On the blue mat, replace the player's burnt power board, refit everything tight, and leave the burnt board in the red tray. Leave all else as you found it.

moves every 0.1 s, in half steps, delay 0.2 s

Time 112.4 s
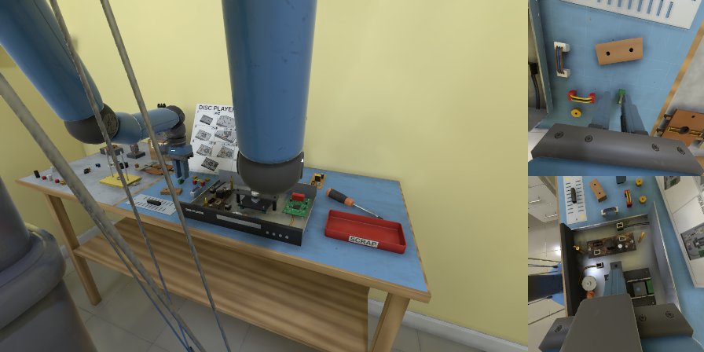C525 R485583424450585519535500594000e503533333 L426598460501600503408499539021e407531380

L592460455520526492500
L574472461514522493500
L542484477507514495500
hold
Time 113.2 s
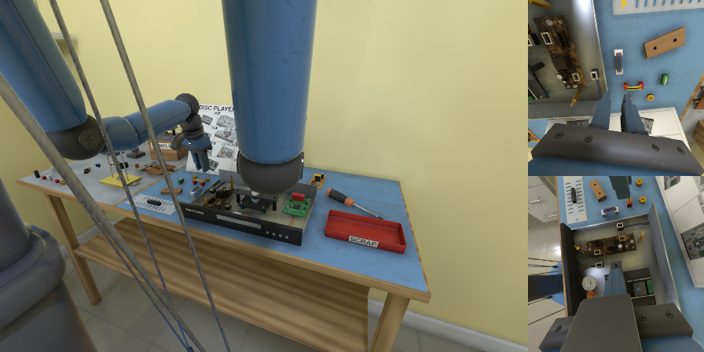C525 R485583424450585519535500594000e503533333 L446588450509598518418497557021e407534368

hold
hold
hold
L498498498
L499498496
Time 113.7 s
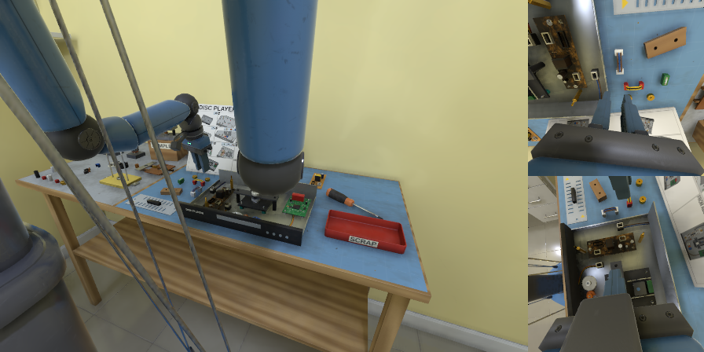C525 R485583423450585519535500594000e503533333 L446588450509598518418497557021e407534367

hold
hold
L500498500
B500500501
B499500507
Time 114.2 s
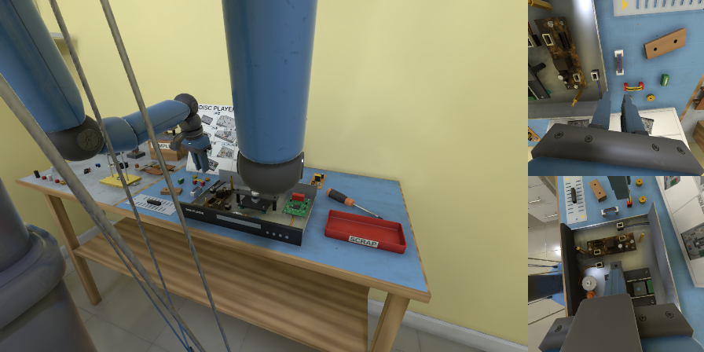C525 R485583423450585519535500594000e503533333 L446588450509598518418497557021e407534367

B497501518
B495501532
B494502544
B493502554
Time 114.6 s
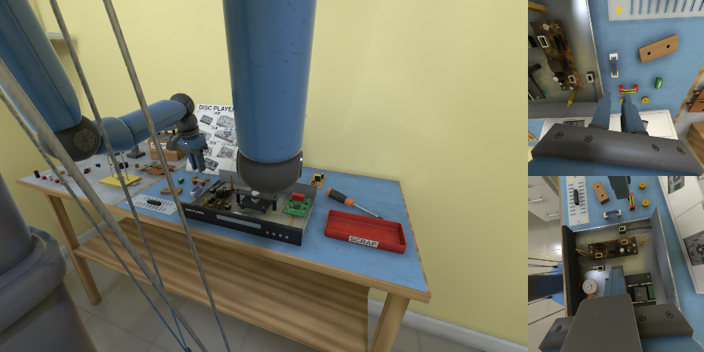C525 R479583425449584516530500595000e502533335 L439588449508598519415497553021e403534364

B491502563
B490502569
B490502573
B490503575
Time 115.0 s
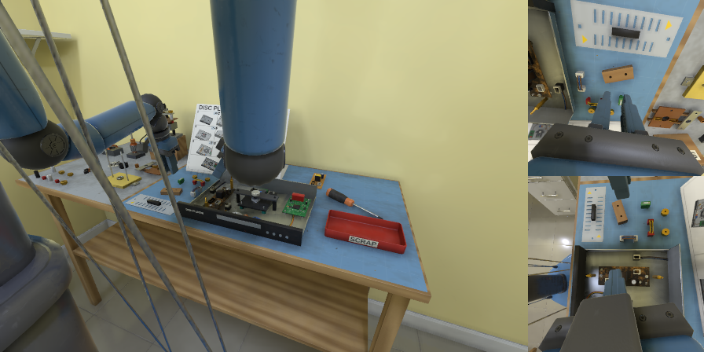C525 R459583426447585508514500599000e497533341 L415588444505598520408497539021e396534356

B489503574
B490502570
B491502565
B492502557
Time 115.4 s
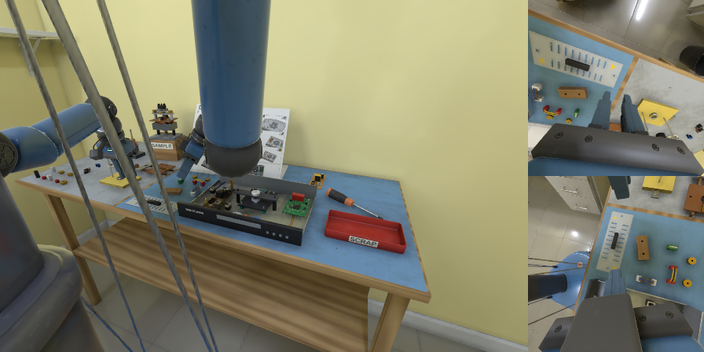C525 R428583422447585494489500599000e485533350 L381588428500598520401497515021e383534336

B493502547
B495501535
B497500523
B499500510
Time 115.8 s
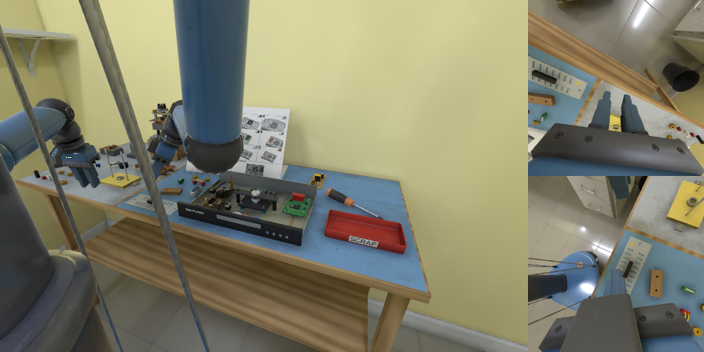C525 R411583416449585487474500597000e478533353 L364588415497598520400497500021e379534325

R502500502
hold
hold
hold
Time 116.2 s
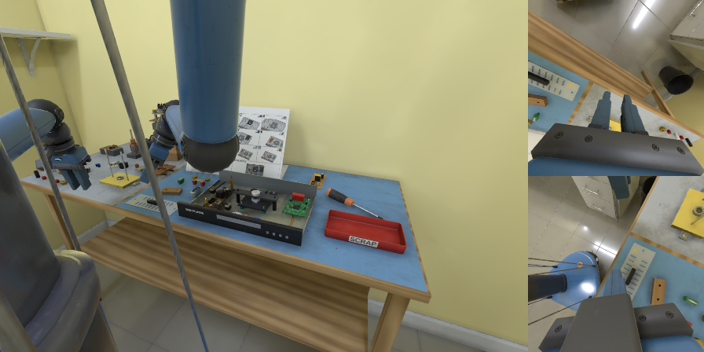C525 R409583415449585486473500596000e477533353 L362588413497598520400497498021e379534323

hold
R527496500491518494540
R557492502480536489540
R585494505472554486540
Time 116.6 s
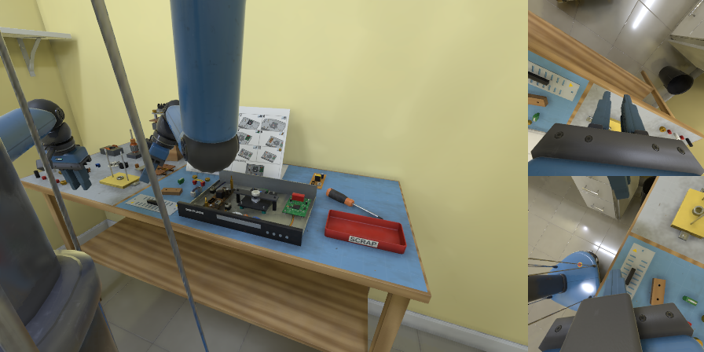C525 R411582416450585486478503598000e478534353 L362588413497598520400497498021e379534323

R603498505466566480540
R612502504464572478540
R614502505466576478500
R614504505466578478500
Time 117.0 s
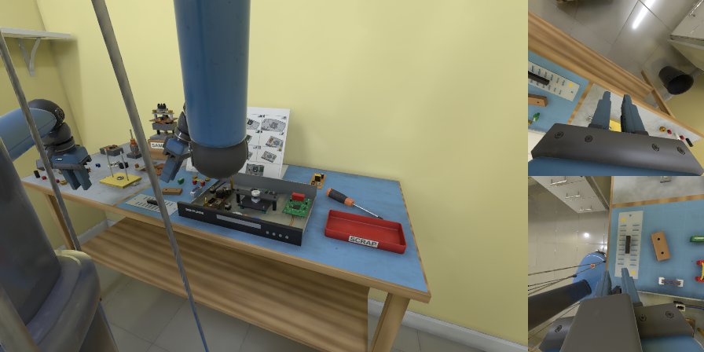C525 R433582417455588488526526593035e482535348 L362588413497598520400497498021e379534323

R613504507468578479500
R613506507470578479500
R616506505470578479500
R616506505472580479500
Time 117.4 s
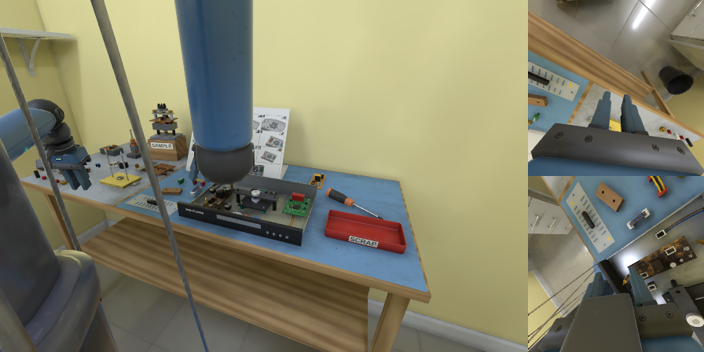C525 R454582418462592490571536560046e485535345 L362588413497598520400497498021e379534323

R615506507474580480500
R613508507478580481500
R616508505478582481500
R616508505480582481500
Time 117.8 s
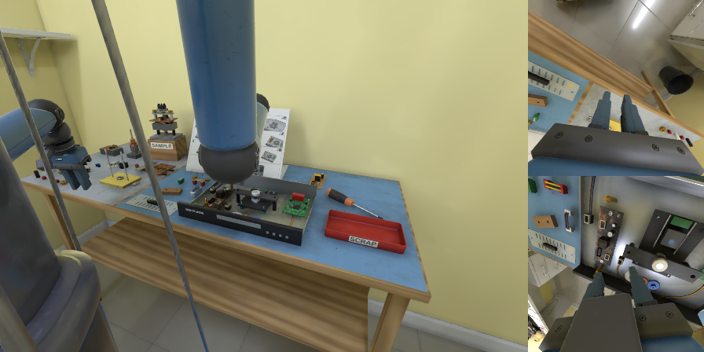C525 R482584420470595492595529493046e487535345 L362588413497598520400497498021e379534323

R615508507482582482500
R615508507483582484500
R615508507485584484500
R615508507485584482500
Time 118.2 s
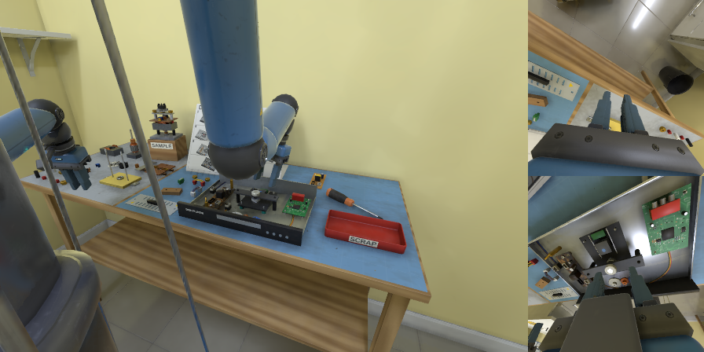C525 R507586421478597494575513435046e491534350 L362588413497598520400497498021e379534323

R615508507487584483500
R615510507489584483500
R617510508491584484500
R617510508493584484500
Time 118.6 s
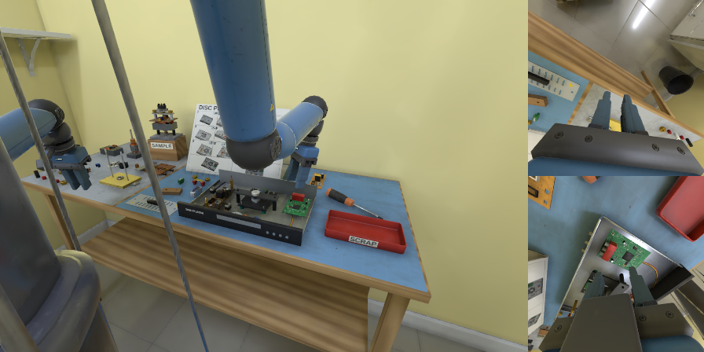C525 R529588422485599496529500404046e496533355 L362588413497598520400497498021e379534323

R615510507495586487500
R613512507499584487500
R611514506499582485500
R593516504501570488500
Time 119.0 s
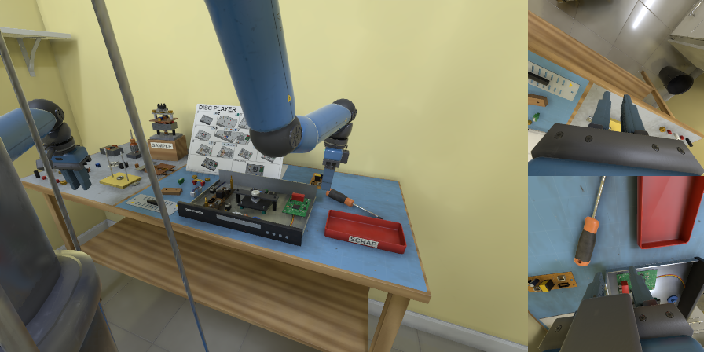C525 R557591424494600498458496409046e509528364 L362588413497598520400497498021e379534323

R569514503502550492500
R538508502501528494500
hold
hold
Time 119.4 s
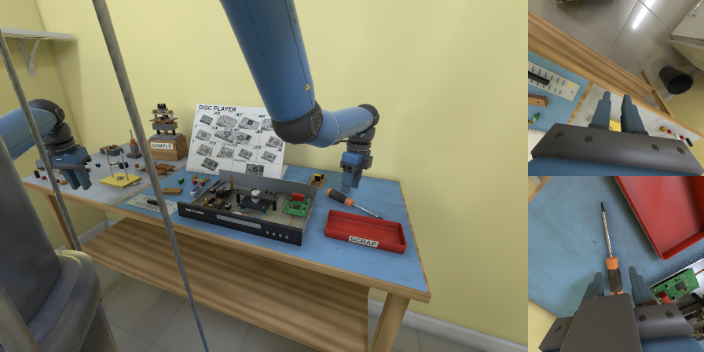C525 R573594424499600500426499433046e517524368 L362588413497598520400497498021e379534323

hold
hold
hold
hold
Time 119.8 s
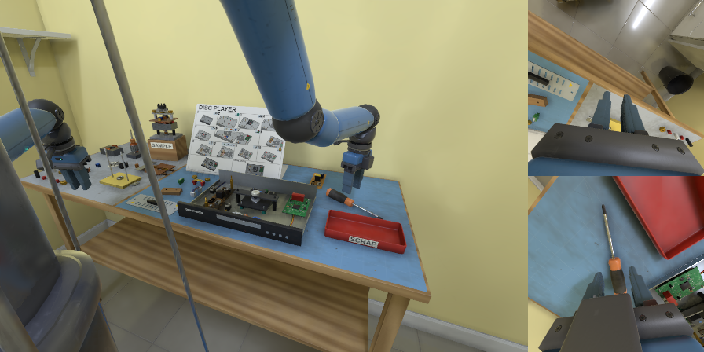C525 R573593424500600500426500433046e517524368 L362588413497598520400497498021e379534323

hold
hold
R504510499
R509522496500502500500
R507536497
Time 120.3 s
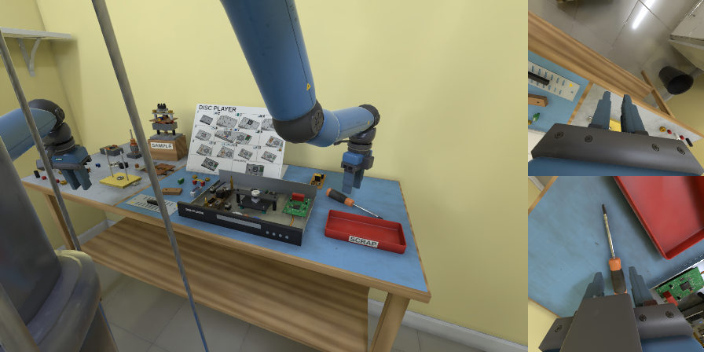C525 R573594424500600500426500433046e517524368 L362588413497598520400497498021e379534323

R504546499
R502546500
R500542500
R500530500
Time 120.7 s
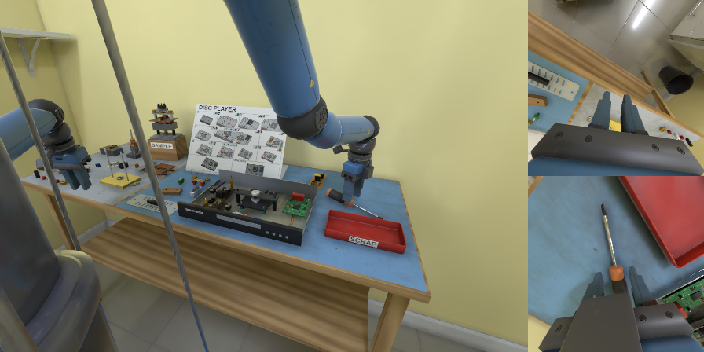C525 R574602424500600500425500434046e519522370 L362588413497598520400497498021e379534323

R500514500
R500504498
hold
R500500500
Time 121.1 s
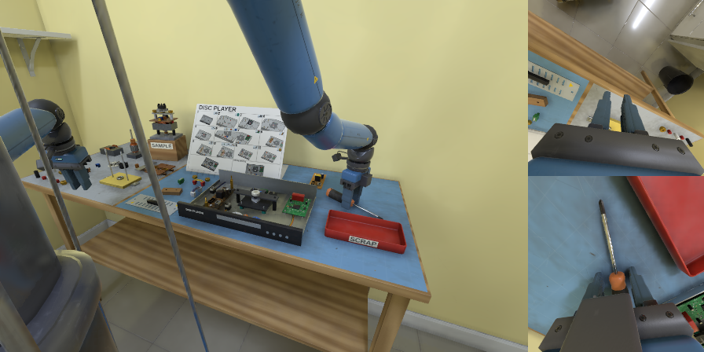C525 R574608424500600500425500434046e521521372 L362588413497598520400497498021e379534323

hold
R500500500500500500476 L500500500500500500535
hold
hold
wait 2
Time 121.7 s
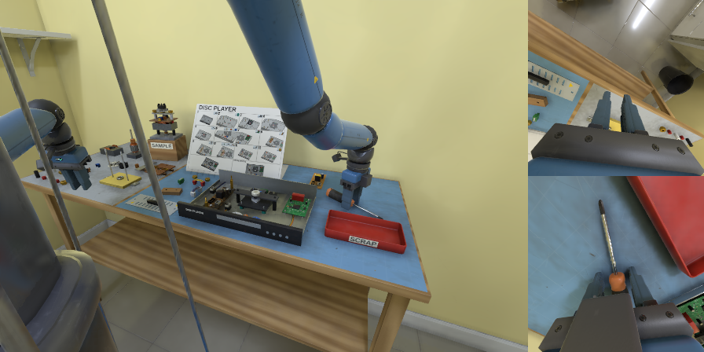C525 R574608424500600500425500434046e521521372 L362588413497598520400497498030e379534323

hold
hold
hold
R500496500500500500495 L502496502502504500500
R500486502 L515482518507518504500
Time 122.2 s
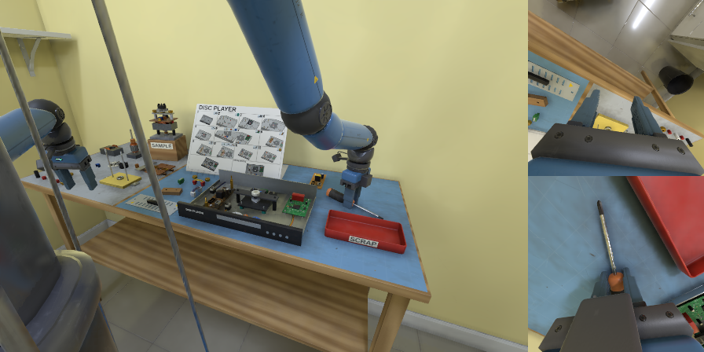C525 R574608424500600500425500434026e521521372 L362588413497598520400497498056e379534323

R497470505500498502500 L530466533515538507500
R484448517503490507500 L548448550524558513500
R468430532504480511500 L561436559531572517500
R441428542506470518500 L569432558532578521500
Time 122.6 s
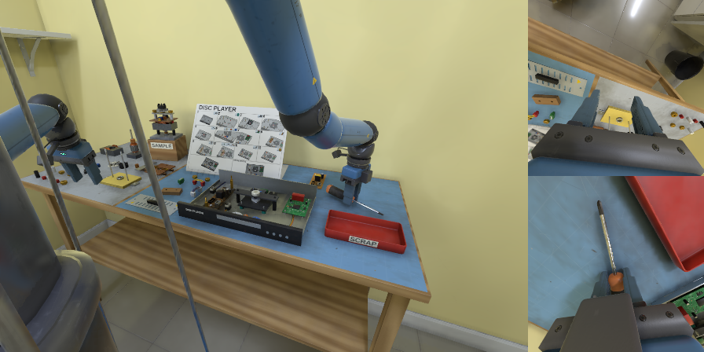C525 R573602426498600501427499431026e519522371 L368581420498595531403490524056e380534323

R413434548509462523500 L574432553532578523500
R395444546513458525500 L580436546533576528500
R386452542515458526500 L582440539532574530500
R381458537517458524500 L584442529532574532500
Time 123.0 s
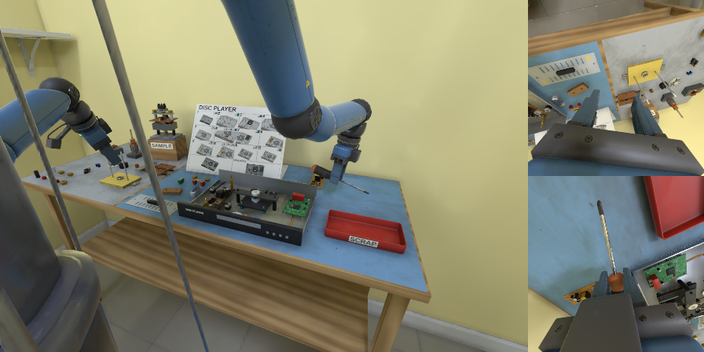C525 R559589434485599504445495417026e516523371 L382568431505586550430467564056e381534324

R378462534519458525500 L587446523534574532500
R376464532523458526500 L590452518535574534500
R376466532525458524500 L592458512535572536500
R375468530526460522500 L593464506536570539500
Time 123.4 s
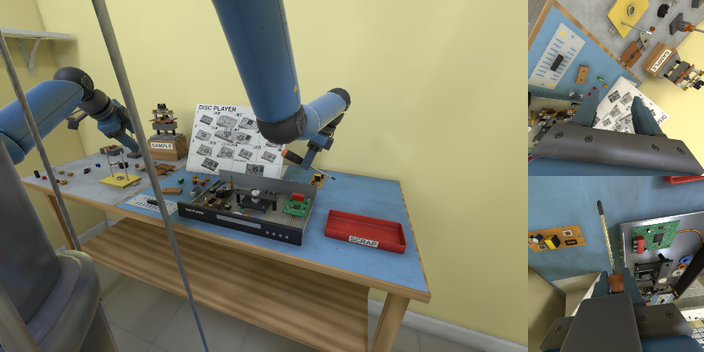C525 R533580442466593509475500403026e509525371 L401556438517575564484438577056e383534324

R373470527528462523500 L596470501536568541500
R374472525530464523500 L595480495538566541500
R374474523532464521500 L597488489540566542500
R374474521534466522500 L596498482539566544500
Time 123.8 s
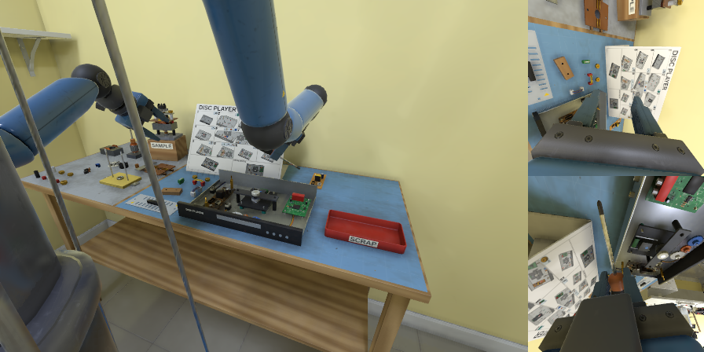C525 R505573448448584514503518402026e502528369 L422548439532564570541424551056e385534324

R371474516534468522500 L593504480538564541500
R373474509536470520500 L578508480531552534500
R379478502535472518500 L557510482525538526500
R399482494530478515500 L531506489515522516500
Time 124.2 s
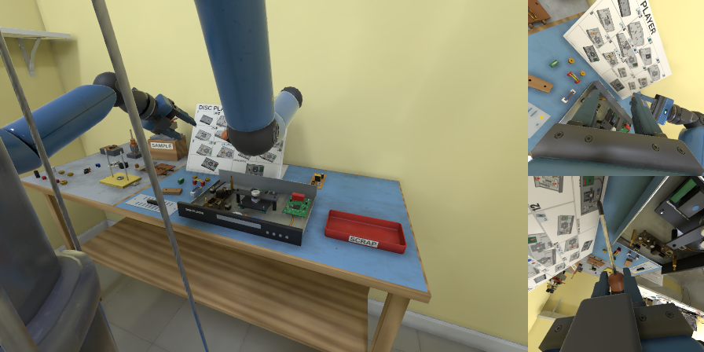C525 R475567452430569518524547415026e494531365 L444549435547556568578438496056e388534323

R427488488522486511500 L509502496
R461494489511494507500
R486498497503498503500
hold
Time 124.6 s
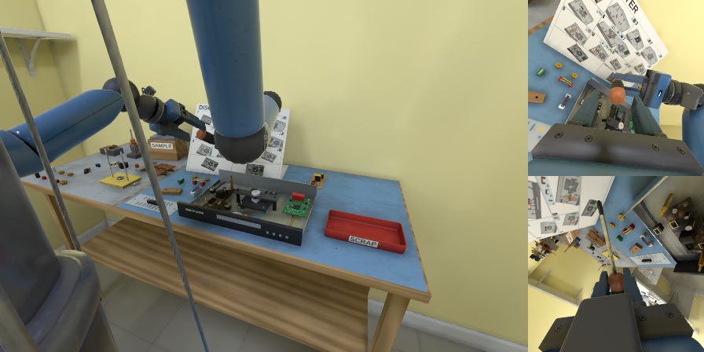C525 R458564450423560520529562427026e490532360 L448550434550555567582444485056e388534323

R502500500
hold
hold
hold
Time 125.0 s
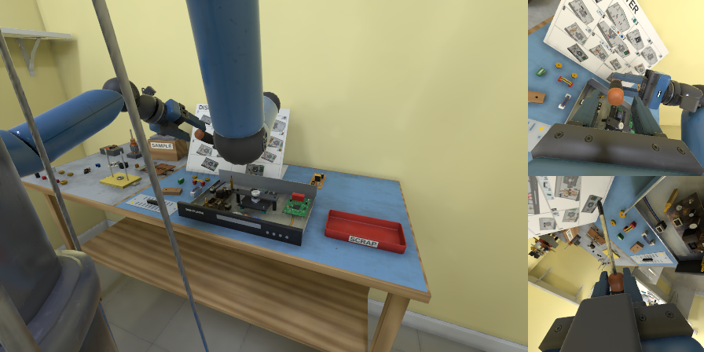C525 R458564450422560520529562427026e490532360 L448550434550555567582444485056e388534323

hold
L507506508
L515516518
L522524530
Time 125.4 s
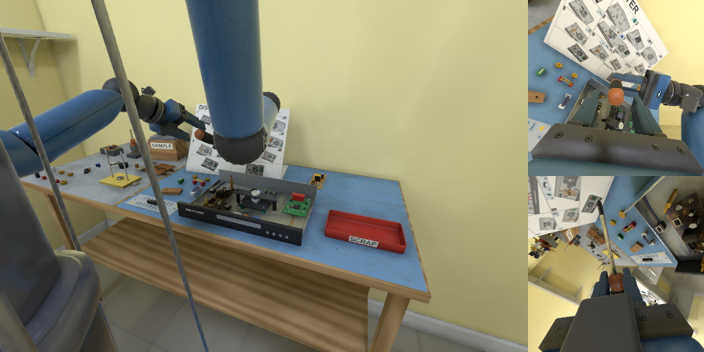C525 R458564450422560520529562427026e490532360 L448550434550555567582444485056e388534323

L529530537
L532532540
L531530538
L521522527
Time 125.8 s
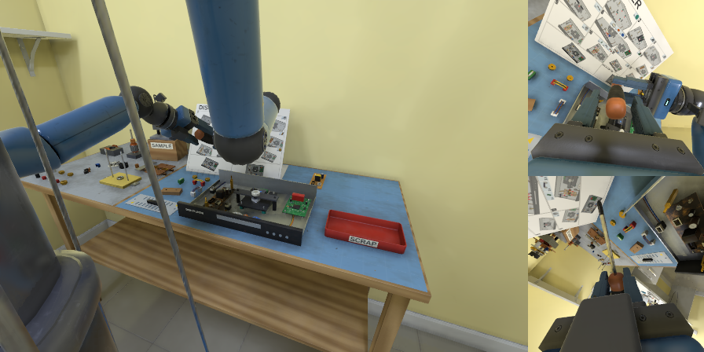C525 R458564450422560520529562427026e490532360 L455557442550555567582444485056e392532331

L511514515
L505506505
hold
hold
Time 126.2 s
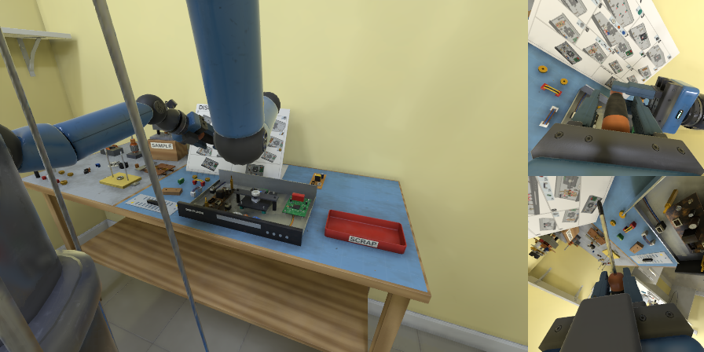C525 R458564450422560520529562427026e490532360 L458560447550555567582444485056e394530335

L500498500500500498460
L500498500500500498460
L500500500500500500460
hold
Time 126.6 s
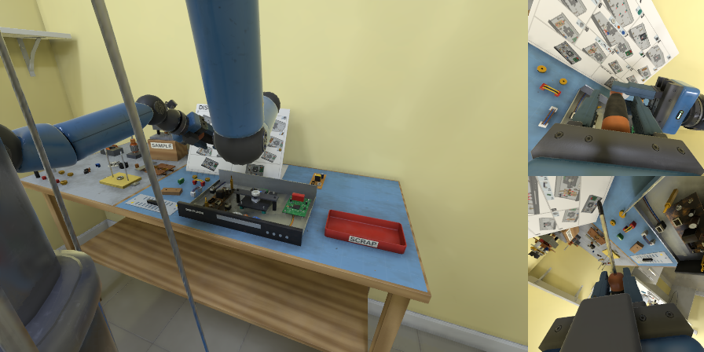C525 R458564450422560520529562427026e490532360 L458560447550554567581444485056e394530335

L500500498500500500460
L500498498500500500468
hold
hold
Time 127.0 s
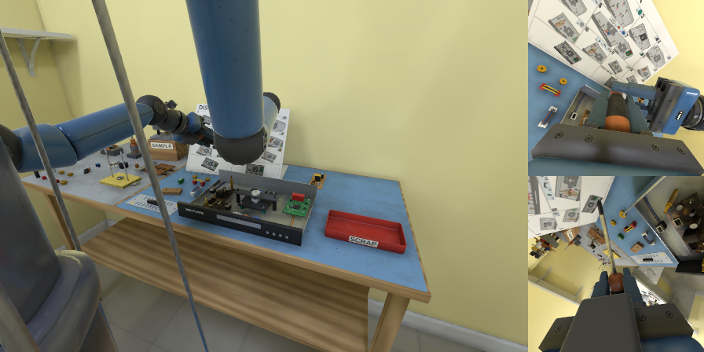C525 R458564450422559520528562427026e490532360 L458560447550554567581443485030e394530335

hold
hold
R500500500500498498524
hold
hold
R500500500498500500500
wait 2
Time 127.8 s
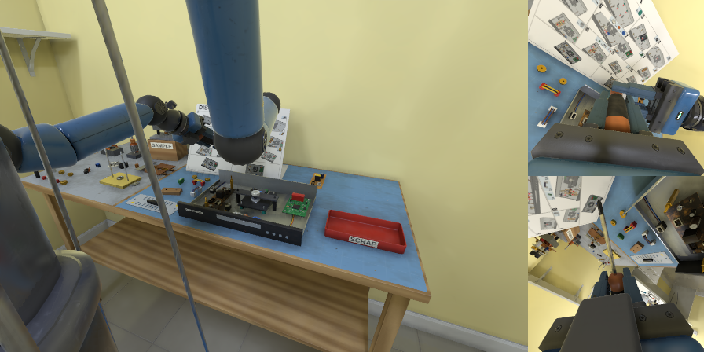C525 R458564450422559520529562427026e490532360 L458560447550554567581443485030e394530335

hold
hold
hold
hold
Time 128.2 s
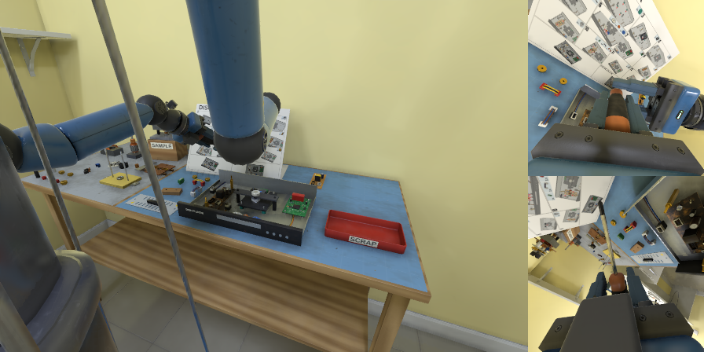C525 R458564450422559520529562427050e490532360 L458560446550555567581444485030e394530335

R507494497
R520484494
R541472493 L500498498497502503500
R561464493502504498500 L503498495492504510500
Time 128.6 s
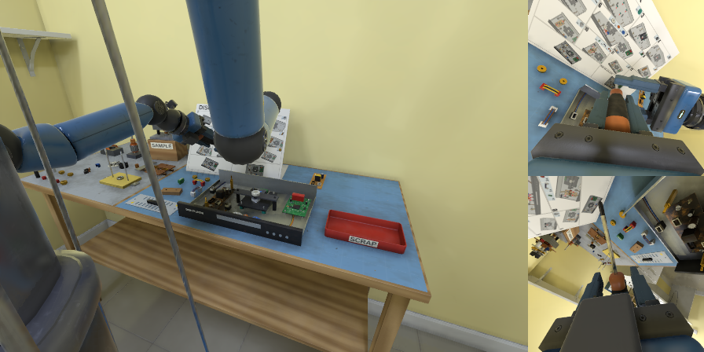C525 R459563450422560520529562427050e490532360 L458560447550555567581444485030e394530335

R580464501502510498500 L505500487483512523500
R596470511504518499500 L506502475471520539500
R604472521507522497500 L498500463461524549500
R607474526507526497500 L486494454455524554500
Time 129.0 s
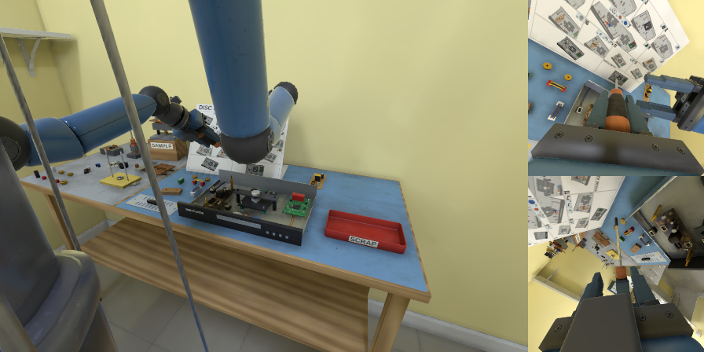C525 R474556450424560525525563426050e493532360 L458560444547567558587453484030e396529338

R597478524505524497500 L473490447451524555500
R574484516502516498500 L462486438451522555500
R547488510502510498500 L462488442457518548500
R520494502 L469496456466512535500
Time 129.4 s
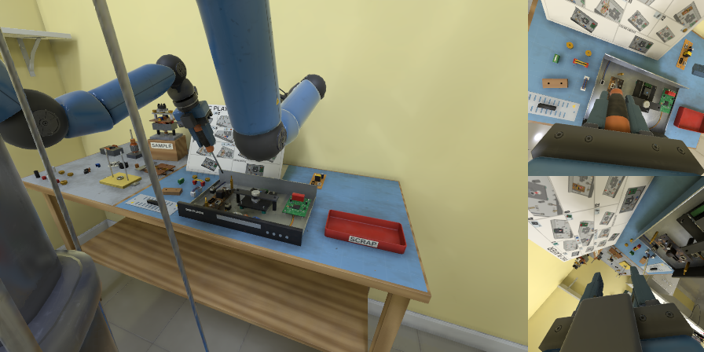C525 R496551455431560540513566426050e499531362 L455559434522595523596483478030e404522350

L480502471477508521500
L489502487
hold
R498500500
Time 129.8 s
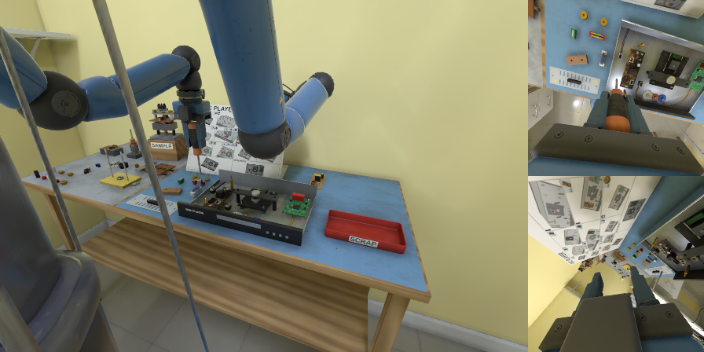C525 R500550456432560543511566426050e501530363 L449559426500600500596500472030e410516357

hold
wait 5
L500498498
hold
hold
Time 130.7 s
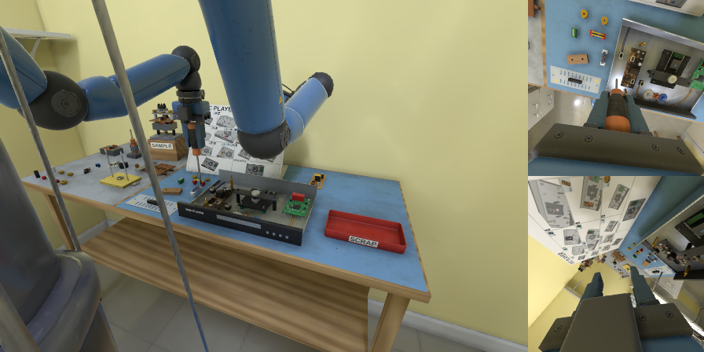C525 R500550456432560543512566426050e501530363 L449559426500600500596500472030e410516357

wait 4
L511504486
L523508472500502502500
L534516456500512502500
L542522450500520500500
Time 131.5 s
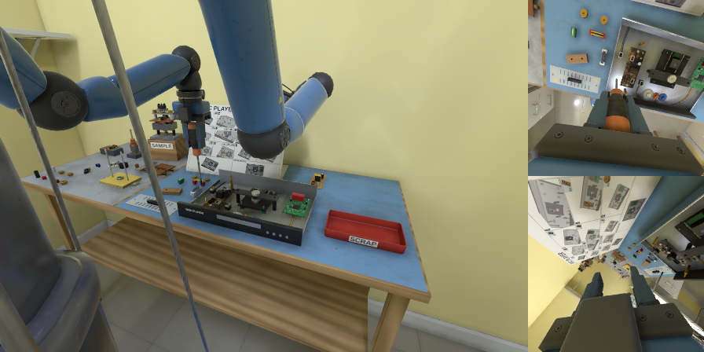C525 R500550456432560543512566426050e501530363 L451559424500600500596500472030e411516356

L531530460500514500500
L517534477
L506532491
L500526498
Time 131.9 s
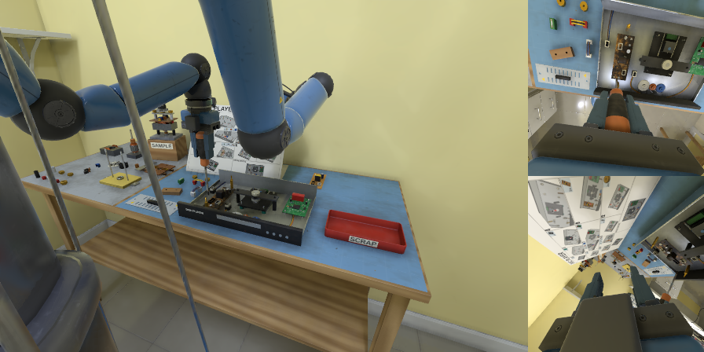C525 R500550456432560543512566426050e501530363 L458564415499600500593501463030e412519351

L500518500500500498500
L500514500
L500510500
L500508500500492500500
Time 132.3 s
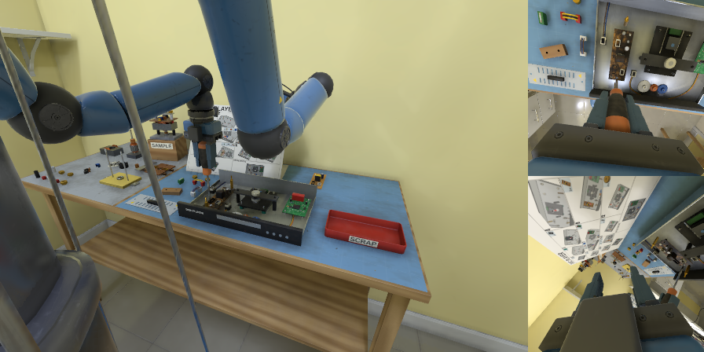C525 R500550456432560543512566426050e501530363 L458570414500600500593500462030e412520350

L500506498500454500500
L500506498500414500500
L500506498500394500500
L500506498500390500500
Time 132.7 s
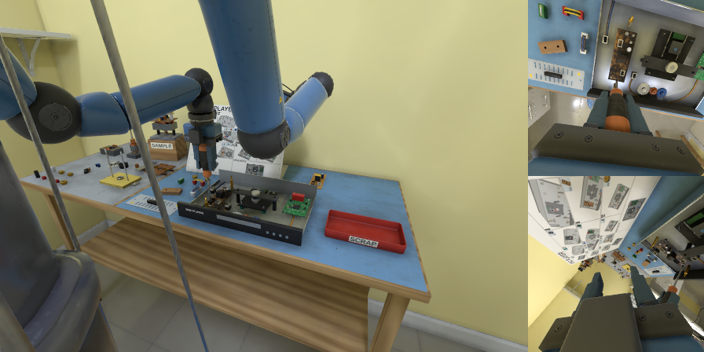C525 R500550456432560543512566426050e501530363 L458571414500600500599500485030e412519350

L500504498500390500500
L500504498500390500500
L500504498500388500500
L500504498500388500500
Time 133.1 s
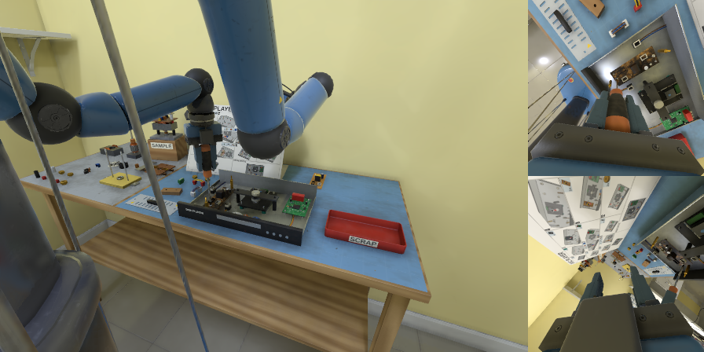C525 R500550456432560543512566426050e501530363 L459571414500600500578500562030e412520350

L500504498500390500500
L502504500500390500500
L502504500500390500500
L500504500500390500500
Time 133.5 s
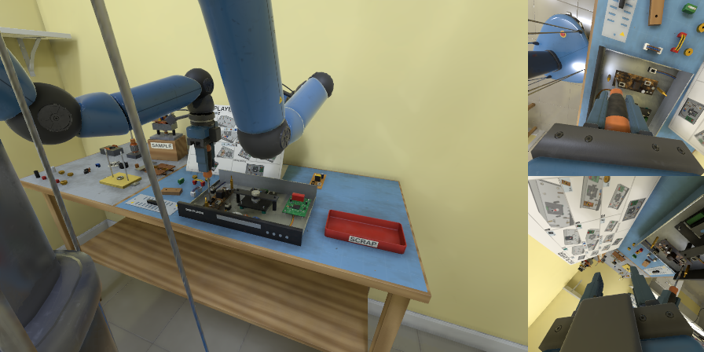C525 R500550456432560543512566426050e501530363 L459571414500600500517500599030e412520350

L500504500500390500500
L500504500500388500500
L500504500500388500500
L500504500500390500500
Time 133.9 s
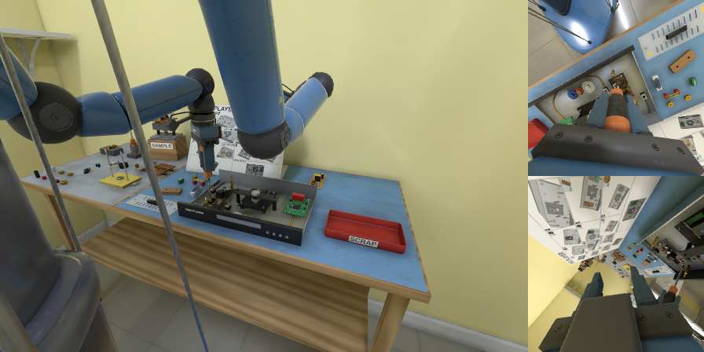C525 R500550456432560543512566426050e501530363 L459571414500600500439500579030e412519350

L500504500500390500500
L500504502500390500500
L500504502500390500500
L498506502500388500500
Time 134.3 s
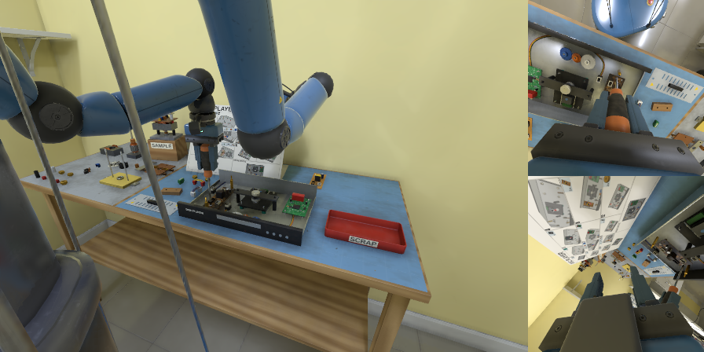C525 R500550456432560543512566426050e501530363 L459571414500600500400500508030e412519350

L498506500500390498500
L498506500500390498500
L498506500500388500500
L498506500500390500500
